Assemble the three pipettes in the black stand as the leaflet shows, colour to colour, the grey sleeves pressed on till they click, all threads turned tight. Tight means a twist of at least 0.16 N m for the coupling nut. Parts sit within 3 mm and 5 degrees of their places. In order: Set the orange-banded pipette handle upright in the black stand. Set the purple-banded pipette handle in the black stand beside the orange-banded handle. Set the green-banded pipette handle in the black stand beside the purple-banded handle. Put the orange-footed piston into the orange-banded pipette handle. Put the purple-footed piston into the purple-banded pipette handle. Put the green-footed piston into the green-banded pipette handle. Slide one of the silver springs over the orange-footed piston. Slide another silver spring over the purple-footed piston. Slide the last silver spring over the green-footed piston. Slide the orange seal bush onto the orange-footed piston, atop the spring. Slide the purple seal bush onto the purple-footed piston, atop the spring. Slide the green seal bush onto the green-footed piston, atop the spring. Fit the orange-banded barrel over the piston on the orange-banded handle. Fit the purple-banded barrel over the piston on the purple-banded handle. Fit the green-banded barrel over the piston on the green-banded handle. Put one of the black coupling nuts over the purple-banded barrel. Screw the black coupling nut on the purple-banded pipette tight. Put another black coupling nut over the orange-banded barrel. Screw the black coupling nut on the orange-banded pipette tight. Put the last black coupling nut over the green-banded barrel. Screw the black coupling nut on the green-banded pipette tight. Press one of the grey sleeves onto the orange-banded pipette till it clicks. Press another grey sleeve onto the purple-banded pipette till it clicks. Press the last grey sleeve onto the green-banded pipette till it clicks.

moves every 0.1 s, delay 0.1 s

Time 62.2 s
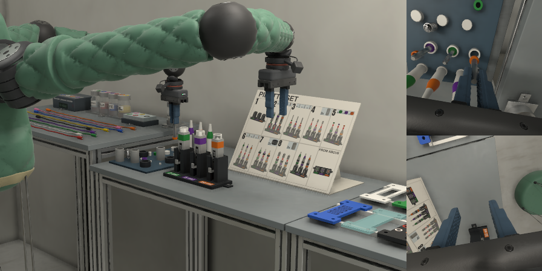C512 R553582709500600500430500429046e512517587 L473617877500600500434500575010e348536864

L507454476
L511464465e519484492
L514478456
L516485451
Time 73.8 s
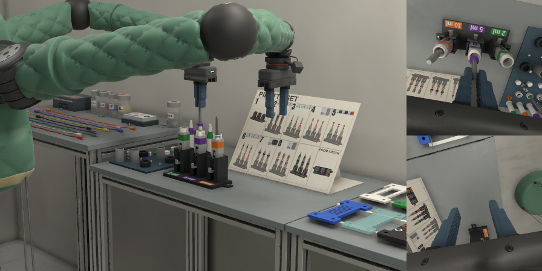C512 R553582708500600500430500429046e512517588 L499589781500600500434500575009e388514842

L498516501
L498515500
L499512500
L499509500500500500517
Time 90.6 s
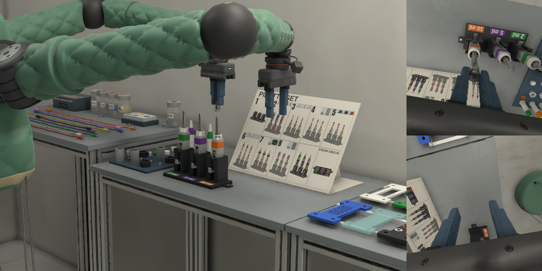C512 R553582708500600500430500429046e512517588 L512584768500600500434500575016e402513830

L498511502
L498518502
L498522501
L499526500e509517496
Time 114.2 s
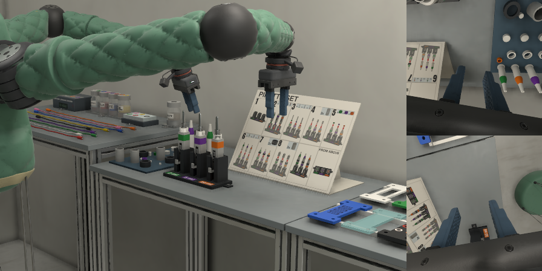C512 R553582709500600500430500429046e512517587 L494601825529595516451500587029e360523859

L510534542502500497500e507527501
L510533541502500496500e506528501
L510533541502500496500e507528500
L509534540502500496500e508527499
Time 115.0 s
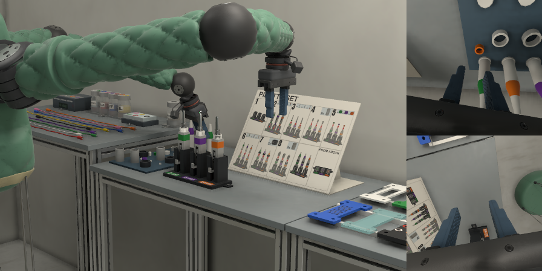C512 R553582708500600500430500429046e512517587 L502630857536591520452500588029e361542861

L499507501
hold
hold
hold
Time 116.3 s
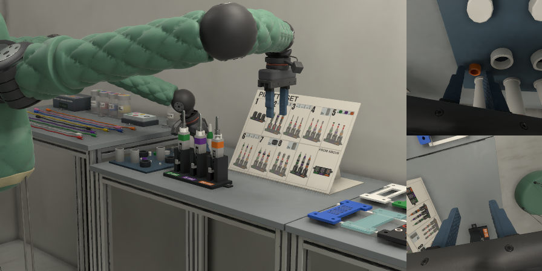C512 R553582708500600500430500429046e512517587 L503644857537591521452500588029e363549860

hold
L498498500500500500471
hold
L499498500
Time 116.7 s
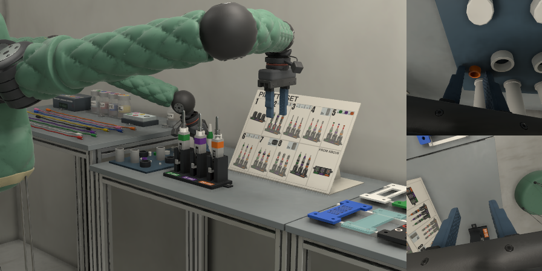C512 R553582708500600500430500429046e512517587 L503644857537591521452500588023e363549860

hold
L499497499
L498491499
L498483499
L499469494
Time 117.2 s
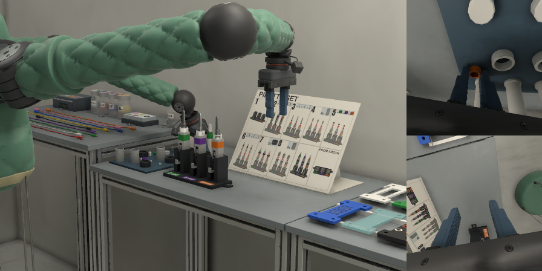C512 R553582708500600500430500429046e512517587 L503643857537591521452500588017e363549860

Re504500509 L500458487e506483497
L501453476e509480496
L502458466e512481494
L503465457e516484492
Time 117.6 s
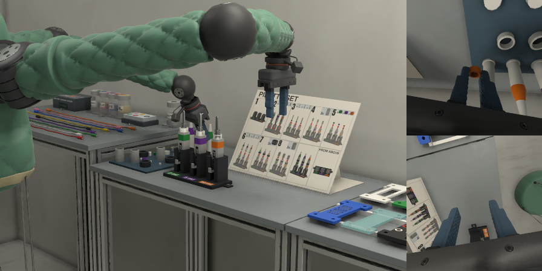C512 R553582708500600500430500429046e512517587 L503628852537590521452500588017e362540860

L504469451e520486490
L504473449e522490489
L504474450e523490488
L504476449e526490486
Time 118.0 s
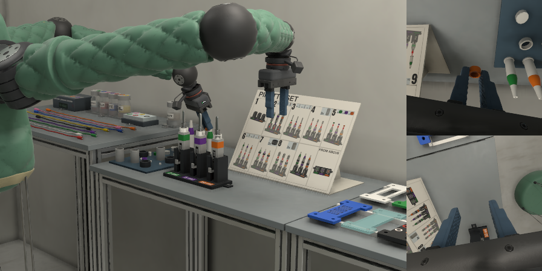C512 R553582708500600500430500429046e512517588 L506613829537590521452499588017e369531856

L504474448e526488485
L504474447e528488483
L504475449
L504474449
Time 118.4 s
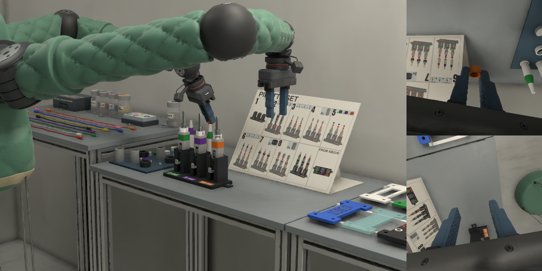C512 R553582708500600500430500429046e512517588 L508604808537590521452500588017e378524851

L504474448e530489479
L503475450e529488478
L504474449e529488477
L503476451e528491477
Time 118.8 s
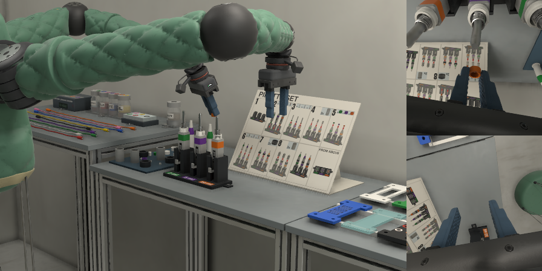C512 R553582708500600500430500429046e512517588 L511593786537591521452499588017e388517843

L503477455e527492477
L501483468e521496482
L500489480e515500488
L499494492e510503493
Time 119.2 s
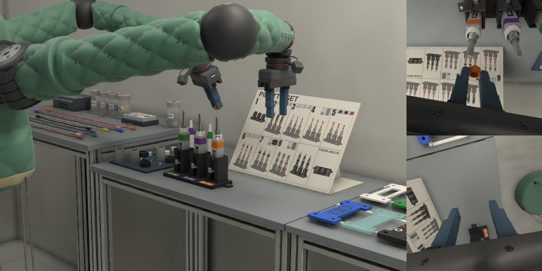C512 R553582708500600500430500429046e513517588 L513586770537591521452499588017e394513837

L499497498
hold
hold
L498503499
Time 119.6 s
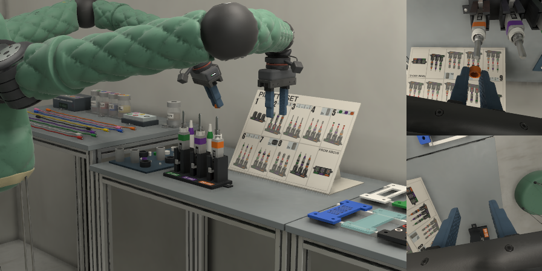C512 R553582709500600500430500429046e513517588 L513585768537591521452500588017e396512836

L498508499
L498513500
L499515501
L499517501
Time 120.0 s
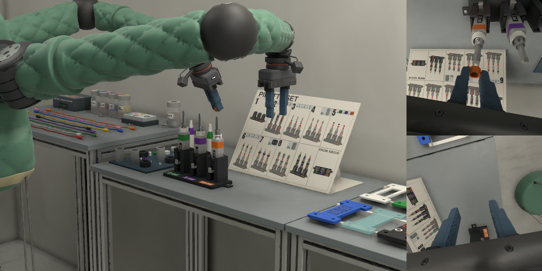C512 R553582708500600500430500429046e513517588 L513588768537591521452500588017e396514836

L498517500e508514497
L498518500e507512497
L498518500
L498519500
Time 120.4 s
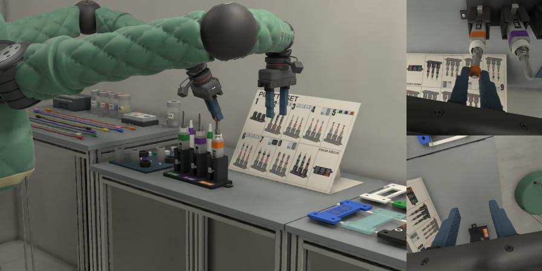C512 R553582708500600500430500429046e513517588 L513596768537590521452500588017e397519836

L499520500
L499517501
L499515501
hold
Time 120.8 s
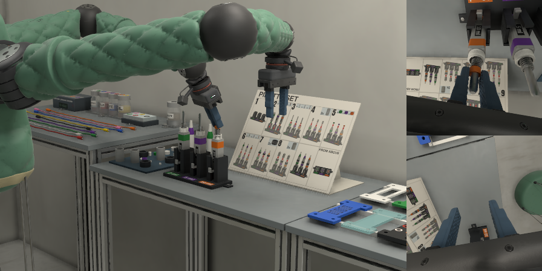C512 R553582708500600500430500429046e513517588 L513602768538590521452500588017e398522836

L498509500
hold
hold
L498507501
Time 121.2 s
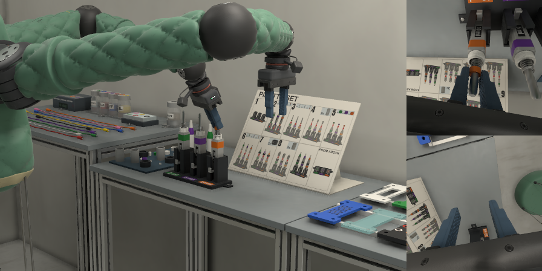C512 R552582708500600500430500429046e513517588 L513602768538590521452500588017e398522836

L498504500
L498502500
L498500500499500501512
hold
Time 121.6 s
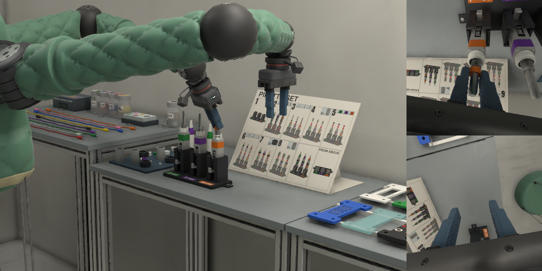C512 R553582709500600500430500429046e513517588 L513602768538590521452500588017e398522836

hold
hold
L498496499
L496491499e504497496
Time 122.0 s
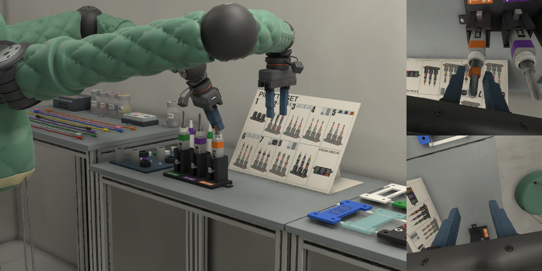C512 R553582708500600500430500429046e512517588 L513603768537591520452500588029e398523837

L493483498
L489468496
L484457496
L476452501500502501500e484477506
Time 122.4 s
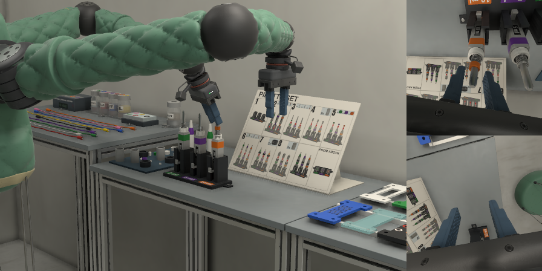C512 R553582708500600500430500429046e512517588 L510593767537591520452500588029e395516837

L469455510499504503500
L462468522498507505500
L459488533497509506500e461505528
L461506541497511507500e460514529
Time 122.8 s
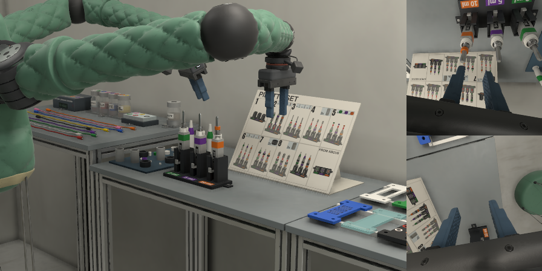C512 R552582708500600501430500429046e513517588 L499579771535592517457499590029e384509843

L465517542497511507500e463519526
L467524541497510508500
L468525541498510508500
L469526541499510507500
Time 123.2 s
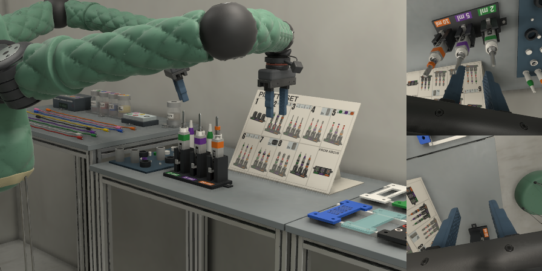C512 R553582709500600500430500429046e513517588 L484585788528596508471500596029e366515855

L468526541499510507500e469520516
L467526542499510507500e469517514
L468525541499510507500e472518512
L469526541500510507500e475519510
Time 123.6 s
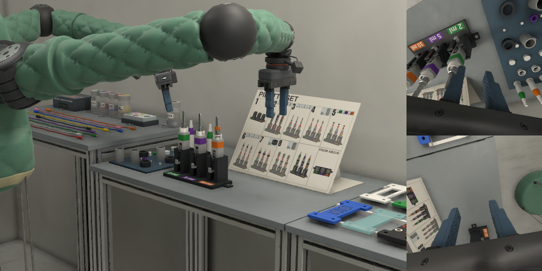C512 R553582708500600500430500429046e512517588 L471596805518598503486500599029e350522862

L469525541500509507500e477516508
L469527541500509507500
L470530540500509507500
L473537535501509506500
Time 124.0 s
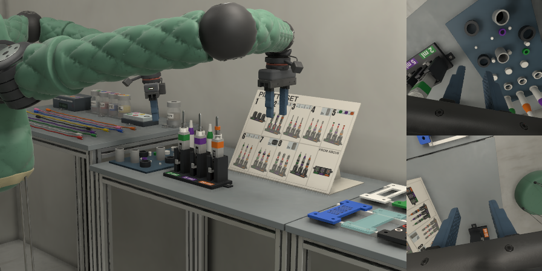C512 R553582708500600500430500429046e512517588 L458607822509600500500500600029e337529866

L478541529501507505500e494520503
L483547521501505504500e500522502
L490544513500503502500e507519500
L494536506e510518499
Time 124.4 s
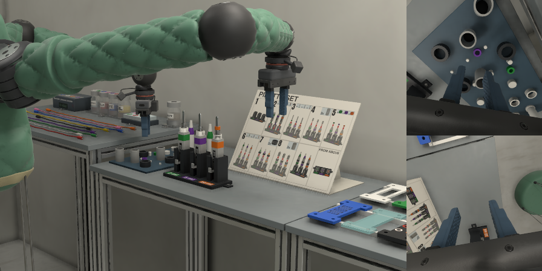C512 R553582708500600500430500429046e512517587 L448628835500600500511500599029e331538868

L497522502
L498508500
hold
L499499500
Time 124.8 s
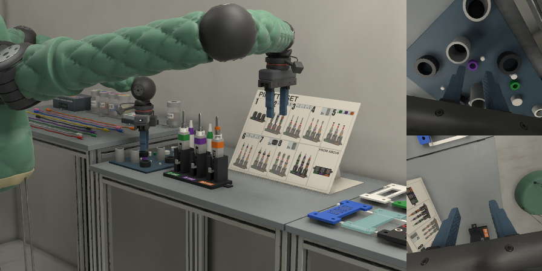C512 R553582708500600500430500429046e512518587 L448636836500600500512500599029e331541868

hold
hold
hold
hold
hold
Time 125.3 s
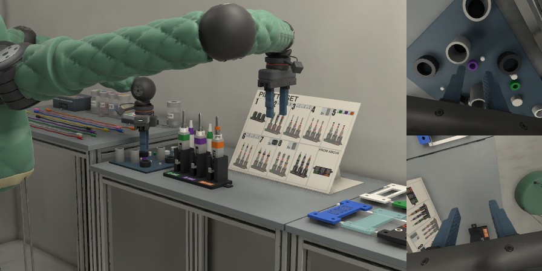C512 R553582708500600500430500429046e512518587 L448636836500600500512500599029e331541868

hold
L499503499
L499508498
L499514498
L499517499
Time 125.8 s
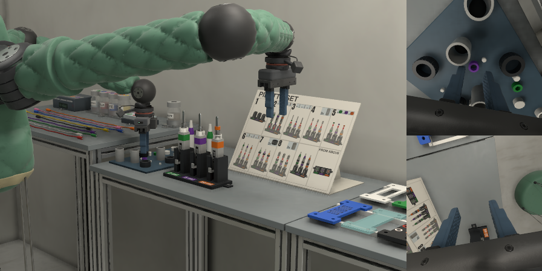C512 R553582708500600500430500429046e512518587 L448639836500600500512500599029e332542868

L498516499
L498511500
hold
L499501500
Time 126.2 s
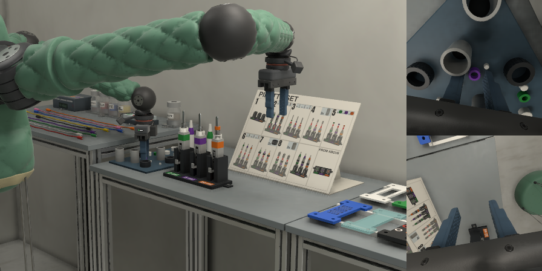C512 R553582709500600500430500429046e512518587 L448645836500600500512500599029e333546868

L499499500501500500471
hold
hold
hold
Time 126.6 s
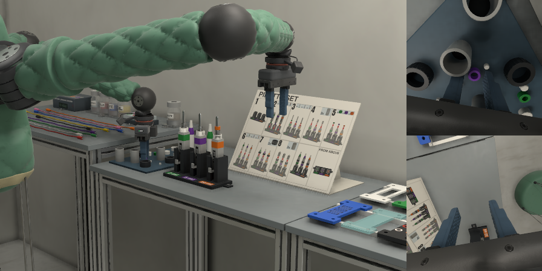C512 R553582708500600500430500429046e512518587 L448645836500600501512499599029e333546868

hold
hold
hold
hold
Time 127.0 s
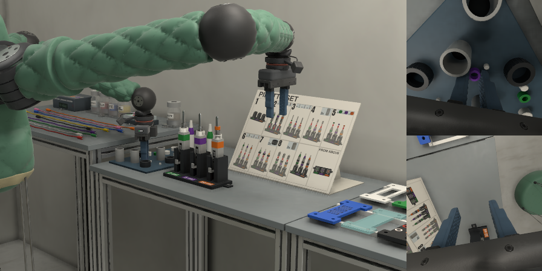C512 R553582708500600500430500429046e512518587 L448645836500600501512499599017e333546868

L499497500
L499491500
L499483499e505494499
L501468497e505486499
L503454495e504482499
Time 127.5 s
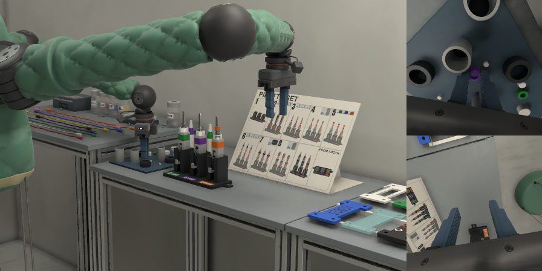C512 R553582708500600500430500429046e512517587 L448642836500600501512499599017e333545868

L507446490e510478497
L511448485e515481496
L518447480e522478494
L521453476e529480492
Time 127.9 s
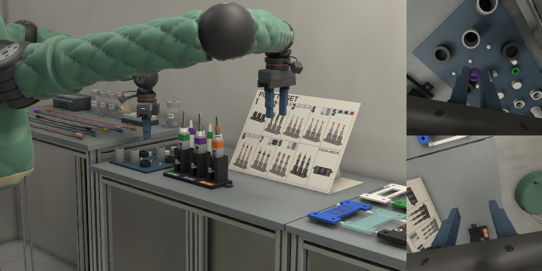C512 R552582708500600500430500429046e512517587 L452622832500600501512499599017e334535868

L525458471e535483490
L528461468e540487488
L530466466e543488486
L531468463e544487484
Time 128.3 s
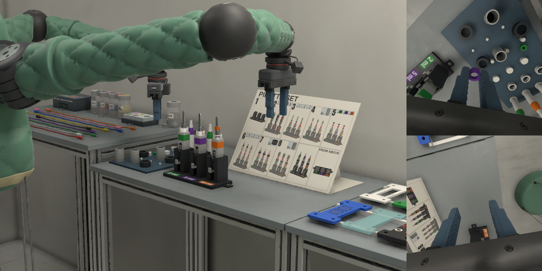C512 R553582708500600500430500429046e512517588 L464602818500600501512499599017e350524863

L532469462e547487481
L533470462e545488480
L533470462e545488478
L532470463e545489476
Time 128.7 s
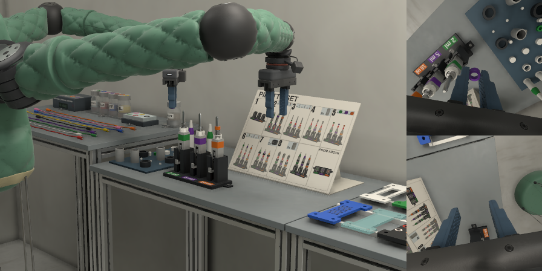C512 R553582708500600500430500429046e512517588 L477591805500600501512499599017e363519857

L532471464e543491475
L532474463e544493473
L529489466e542500474
L524506472e535508479
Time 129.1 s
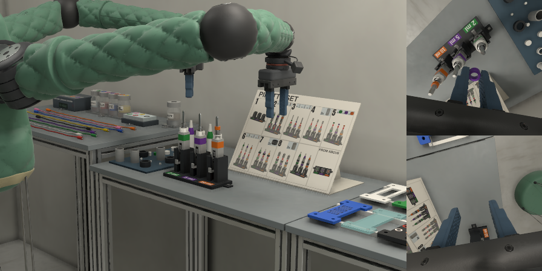C512 R553582708500600500430500429046e512517588 L491580789500600501512499599017e379513847

L514517483e526514486
L504516494e514514494
L498509500e507511498
L497502501e507507497
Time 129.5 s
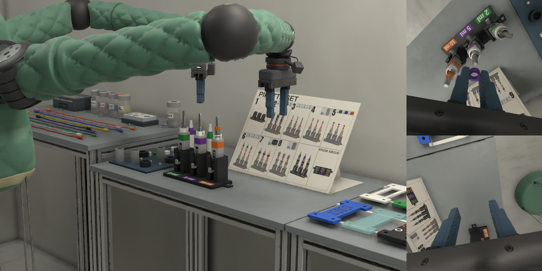C512 R553582708500600500430500429046e513517588 L499585781500600501512499599017e388515842

hold
hold
L500504500
L500509501
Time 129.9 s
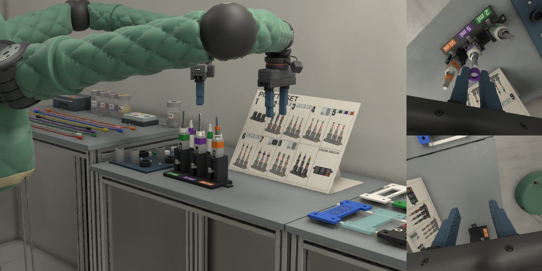C512 R553582708500600500430500429046e512517588 L499586781500600501512499599017e388516842

L499513501
L498514501
L498516501
L498517500e508513497
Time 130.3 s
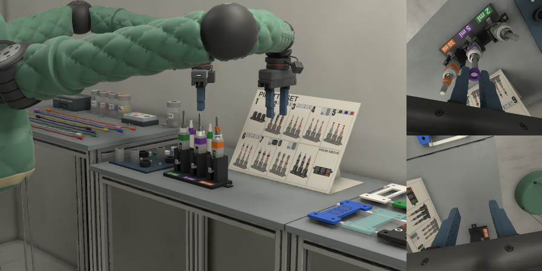C512 R553582708500600500430500429046e513517588 L499591781500600501512499599017e389519843

L498518500e508513497
L499519500e509516497
L499519500e509516497
L498518500e508514497
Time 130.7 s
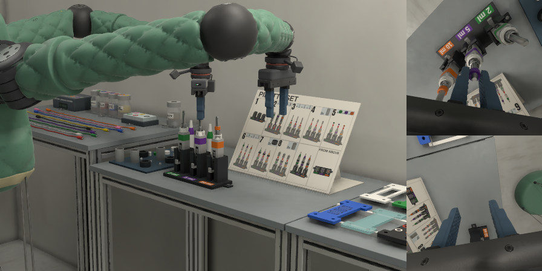C512 R553582708500600501430500429046e512517588 L499598781500600501512499599017e390522843

L498515500
L498512500
L498509500
hold
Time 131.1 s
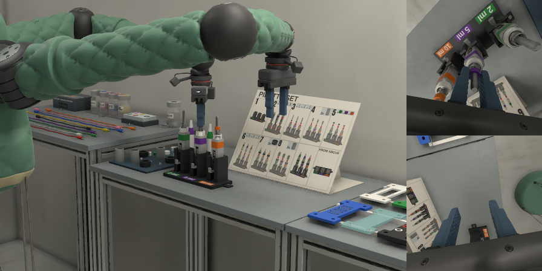C512 R553582708500600500430500429046e513517588 L499603781500600501512499599017e390524843

hold
hold
L498506501
L498504501
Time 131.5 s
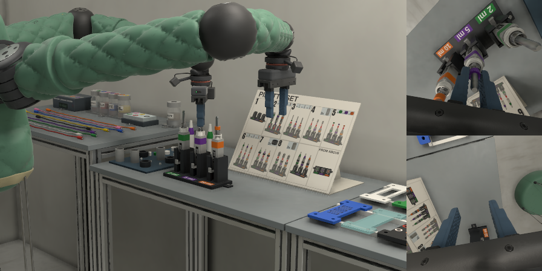C512 R552582708500600500430500429046e513517588 L499603781500600501512499599017e391525843

L498502500
L498501500500500500512
L498500500
hold
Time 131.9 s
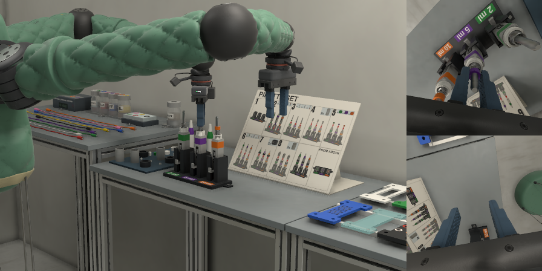C512 R553582708500600500430500429046e513517588 L499603781500600500512500599017e390525843

hold
L498497500
L498491500
L498483500
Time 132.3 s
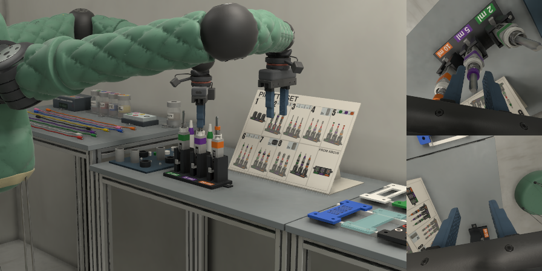C512 R553582708500600500430500429046e512517588 L499603782500600501512500599029e390524843

L498471500e501490497
L497459502e500483496
L494452508e495481499
L490452516e489483503
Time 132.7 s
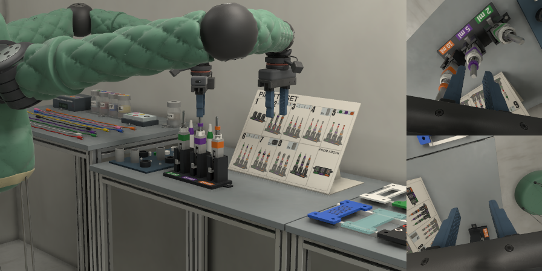C512 R553582708500600500430500429046e512517588 L499593782500600501512499599029e389519843

L482468529500499500500e480492511
L477488539499498500500e475501516
L475508544499498500500
L476521543500498500500
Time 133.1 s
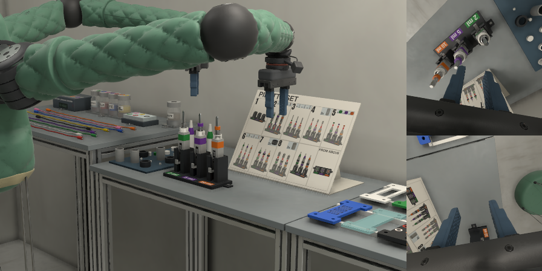C512 R552582708500600500430500429046e513517588 L491580795500600500510500599029e374514850

L477529540
L478530538501499500500e481520514
L478529537500498500500e480518513
L478530538e481520512
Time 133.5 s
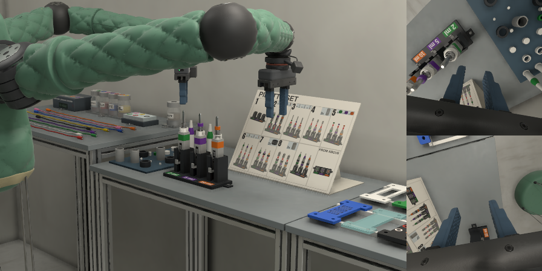C512 R553582709500600500430500429046e512517587 L482592812500600500508500600029e363521858

L477531539500498500500e479521512
L478530539e482521510
L477530539500499500500e480521510
L477531539500499500500e481522509
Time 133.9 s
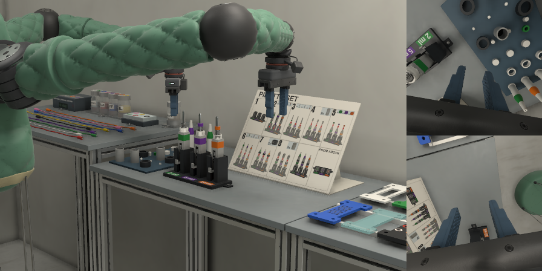C512 R553582708500600500430500429046e512517587 L474604826500600500506500600029e354526862

L478530540501498500500e481521508
L478531539500498500500e485519506
L478530538500498500500
L478530537
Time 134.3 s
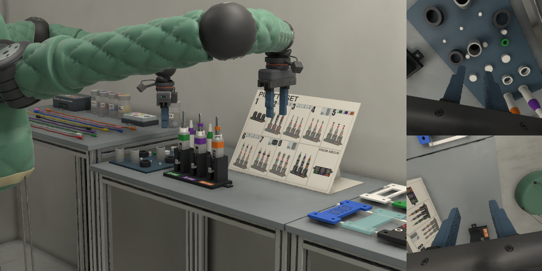C512 R553582708500600500430500429046e512517587 L464619845500600500503500600029e340535866

L481531532
L485532526501499500500e495519502
Re504499509 L490527515e503514500
L496517506e506510499
